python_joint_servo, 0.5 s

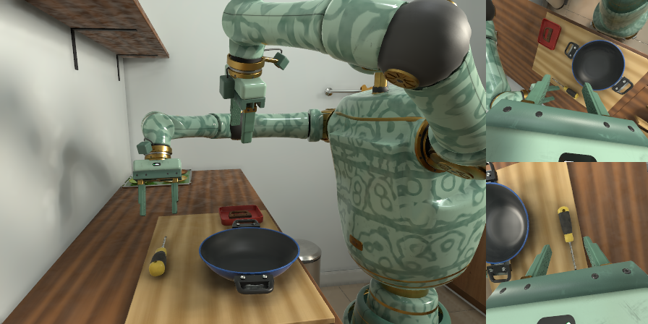R joints 104 16 -87 55 -101 91 -75, 658 -55 128, 3 41 -91, 100 -8 -1, 62. L joints 134 32 -92 96 -79 93 -134, 476 42 326, -2 -44 -90, -13 89 -43, 62. Torso joints 223. Base. Camera 621 698 384, -22 -96 -19, -97 22 -1
right.servo_j([1.811, 0.280, -1.515, 0.966, -1.756, 1.593, -1.306])
right.gripper.move(0.062)
left.servo_j([2.338, 0.550, -1.598, 1.671, -1.375, 1.624, -2.342])
left.gripper.move(0.062)
torso.move(0.223)
base.move(0.000, 0.000, 0.000)

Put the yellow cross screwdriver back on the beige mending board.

right.servo_j([1.816, 0.280, -1.516, 0.964, -1.754, 1.600, -1.310])
